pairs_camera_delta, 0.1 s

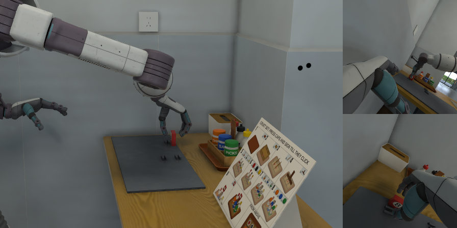R 9 76 2140, -3 97 25, 100 0 10, 49, tips 22 23 153, 33 92 154, 9 93 154. L -491 17 2050, 84 48 -26, -50 47 -73, 119, tips 21 14 152, 30 -130 154, 6 -130 154. Base. Camera 672, 2 -97 -25

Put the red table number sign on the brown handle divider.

R: position x=-1 y=+6 z=+1 rotation rx=+0.1 ry=+0.0 rz=+0.0 grip=-7 thumb thumb_x=+0 thumb_y=+3 thumb_z=+0 index index_x=+0 index_y=-5 index_z=+0 middle middle_x=+0 middle_y=-4 middle_z=+0 | L: position x=+0 y=+0 z=+0 index index_x=+0 index_y=+0 index_z=+0 middle middle_x=+0 middle_y=+0 middle_z=+0 | base forward=+0 left=+0 turn_left=+0.0
